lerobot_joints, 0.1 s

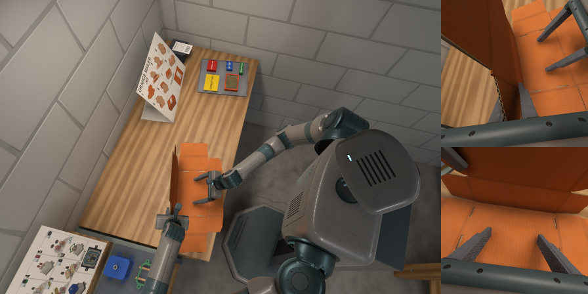R joints 15 22 -63 105 -5 -61 46, 505 -2 20, 60 28 -75, 42 -91 0, 110. L joints 68 47 -109 114 35 -40 22, 548 152 117, 36 -38 -85, -90 -39 -20, 20. Torso joints 926. Base. Camera 287 305 1329, 14 -40 -90, -91 -41 4
{"right_j1.pos": 15.0, "right_j2.pos": 21.9, "right_j3.pos": -63.3, "right_j4.pos": 105.4, "right_j5.pos": -5.4, "right_j6.pos": -61.1, "right_j7.pos": 46.3, "right_grip.pos": 86, "left_j1.pos": 67.9, "left_j2.pos": 47.2, "left_j3.pos": -109.5, "left_j4.pos": 113.9, "left_j5.pos": 35.2, "left_j6.pos": -39.7, "left_j7.pos": 21.9, "left_grip.pos": 15, "t1.pos": 925.7, "forward.pos": 0.0, "left.pos": 0.0, "turn_left.pos": 0.0}

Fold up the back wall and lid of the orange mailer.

{"right_j1.pos": 15.1, "right_j2.pos": 21.5, "right_j3.pos": -63.4, "right_j4.pos": 103.2, "right_j5.pos": -4.7, "right_j6.pos": -60.4, "right_j7.pos": 46.3, "right_grip.pos": 86, "left_j1.pos": 76.9, "left_j2.pos": 45.9, "left_j3.pos": -118.6, "left_j4.pos": 107.4, "left_j5.pos": 57.2, "left_j6.pos": -28.4, "left_j7.pos": 11.5, "left_grip.pos": 15, "t1.pos": 925.5, "forward.pos": 0.0, "left.pos": 0.1, "turn_left.pos": 0.0}
